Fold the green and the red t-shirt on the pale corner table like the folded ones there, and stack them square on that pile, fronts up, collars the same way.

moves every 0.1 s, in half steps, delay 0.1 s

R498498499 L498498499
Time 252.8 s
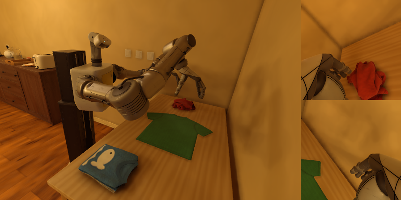C523 R554557417500600500600500495103t509490633i525612635m507613635r489613631e486542350 L555584553500600500400500505104t509510633i525388635m506387635r489387631e484583612

B499502495
B498508483
B496516466
L497498503 B494523450
B493528438
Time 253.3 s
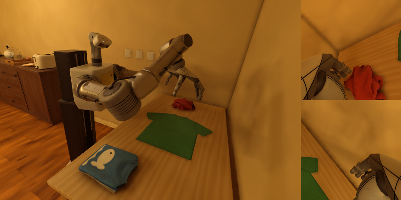C523 R547557409500600500599500486103t509490633i525612635m507613635r489613631e474542349 L559584545500600500401500514104t509510633i525388635m506387635r489387631e494583610

B492531431
B492533428
B492532430
B493528437
B495522450
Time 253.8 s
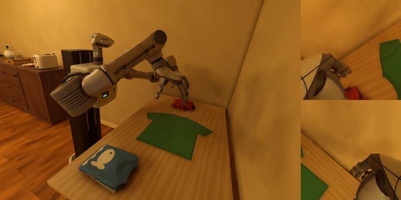C523 R523557393500600500593500463103t509490633i525612635m507613635r489613631e438542352 L568584522500600500407500537104t509510633i525388635m506387635r489387631e520583601

B496515465
B498508483
hold
hold
hold
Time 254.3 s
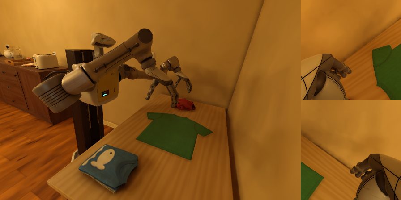C523 R517557389500600500590500457103t509490633i525612635m507613635r489613631e429542354 L570584515500600500410500543104t509510633i525388635m506387635r489387631e527583597

hold
hold
hold
R479500493501502502500
R462502483504504505500
R446502476506506507500
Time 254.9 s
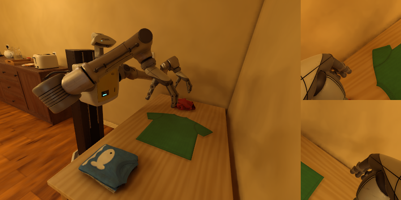C523 R514557389499600500590501456103t509490633i525612635m507613635r489613631e426542353 L570584515500600500410500543104t509510633i525388635m506387635r489387631e527583597

R439502473507506509500
R431502469505506511500
R427504468506506513500
R422504465508508512500
R418504465508508512500
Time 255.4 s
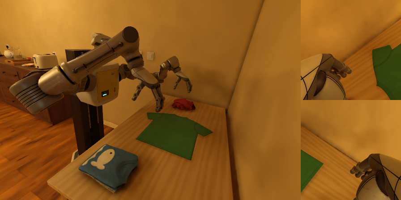C523 R498559382491599506587511452103t509490633i525612635m507613635r489613631e411542350 L570584515500600500410500543104t509510633i525388635m506387635r489387631e527583597

R415504463508508512500
R415504461508508514500
R415504461508508514500
R417504463508508514500
R420504466508508512500
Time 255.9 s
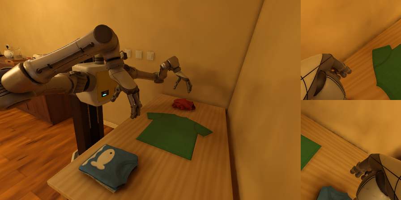C523 R476560372481597514581524447103t509490633i525612635m507613635r489613631e389540349 L570584515500600500410500543104t509510633i525388635m506387635r489387631e527583597

R424504467506508513500
R429504470505506511500
R436504472505506511500
R444502476505506509500
R453502482504504507500
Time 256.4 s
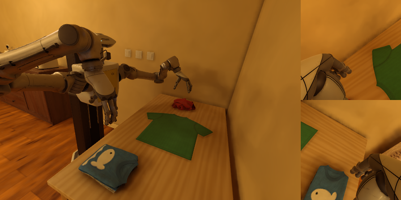C523 R457561364473594521575535443103t509490633i525612635m507613635r489613631e371535354 L570583515500600500410500543104t509510633i525388635m506387635r489387631e527583597

R472500489
hold
hold
hold
hold
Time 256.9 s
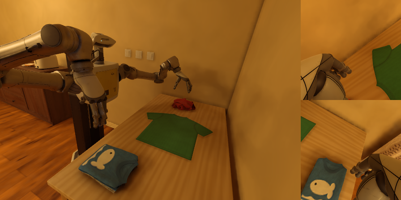C523 R453562362471593523573537443103t509490633i525612635m507613635r489613631e367533356 L570584515500600500410500543104t509510633i525388635m506387635r489387631e527583597

R497498503
R497496503 L499496502
R499488502e507492496 L499488502e501490498
R499476502e507480496 L499476502e501478498
R498462501e505466496 L498462501e501464498
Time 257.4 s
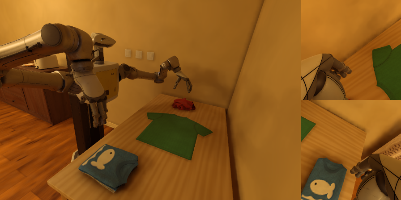C523 R453560363471593523573537443103t509490633i525612635m507613635r489613631e367531356 L570582515500600500410500543104t509510633i525388635m506387635r489387631e527580597

R496454501e506458498 L496454501e501456498
R499444502e509456495 L499444502e503448497
R499442502e511458495 L499442502e503448497
R498444501e511458495 L499444502e503450497
R498450501e508456498 L499450502e501454498
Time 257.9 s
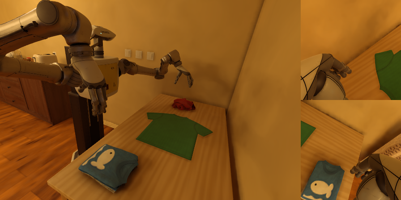C523 R452547363471593523573537443103t509490633i525612635m507613635r489613631e368519355 L570569515500600500410500543104t509510633i525388635m506387635r489387631e528568597

R499454502e506458498 L499454502e501456498
R499458502e506460498 L498458501e501460498
R497460503e505462496 L498460501e501462498
R498454501e505460496 L498454501e501458498
R498454501e507458496 L499452502e501456498
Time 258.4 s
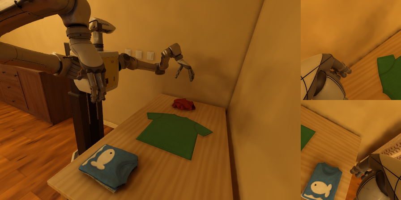C523 R452536363471593523573537443103t509490633i525612635m507613635r489613631e368508355 L570558515500600500410500543104t509510633i525388635m506387635r489387631e528557597

R499450502e508456498 L499452502e501454498
R497456503e506458498 L499456502e501458498
R497456503e506460498 L499456502e501458498
R499460502e505462496 L499458502e501460498
R499458502e505460496 L499458502e499458498
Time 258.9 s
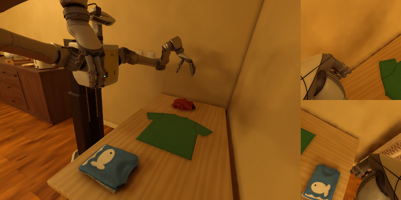C523 R452524363471593523573537443103t509490633i525612635m507613635r489613631e368497355 L570546515500600500410500543104t509510633i525388635m506387635r489387631e528545597

R498460501e503458497 L498460501e499460498
R496464501e500456500 L498466501e498464501
R497476503e502470499 L499478502e498476501
hold
hold
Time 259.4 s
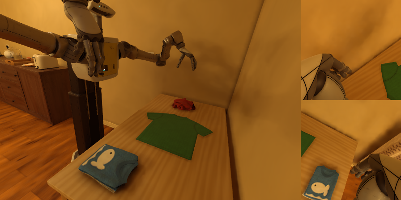C523 R452516363471593523573537443103t509490633i525612635m507613635r489613631e367487356 L570539515500600500410500543104t509510633i525388635m506387635r489387631e527538597

L498498501
hold
hold
B501500500
B509502500
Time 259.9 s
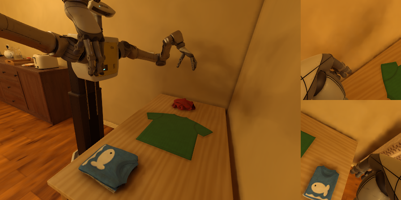C523 R452517363471593523573537443103t509490633i525612635m507613635r489613631e367488356 L570539515500600500410500543104t509510633i525388635m506387635r489387631e527538597

B522505500
B535508500
B541509500
B541509500
B533508500
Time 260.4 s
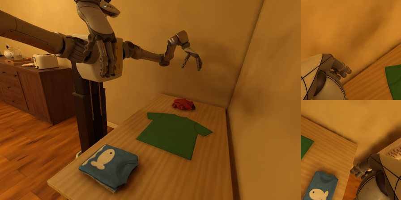C523 R468517359471593523573537443103t509490633i525612635m507613635r489613631e384488352 L585539511500600500410500543104t509510633i525388635m506387635r489387631e544538593

B520505500
hold
hold
hold
hold
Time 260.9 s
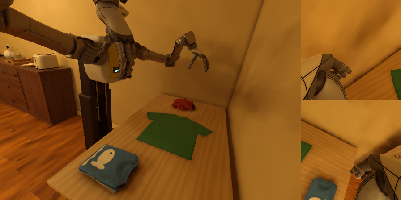C523 R473516358471593523573537443103t509490633i525612635m507613635r489613631e387487351 L590538510500600500410500543104t509510633i525388635m506387635r489387631e548538593

hold
hold
hold
hold
hold
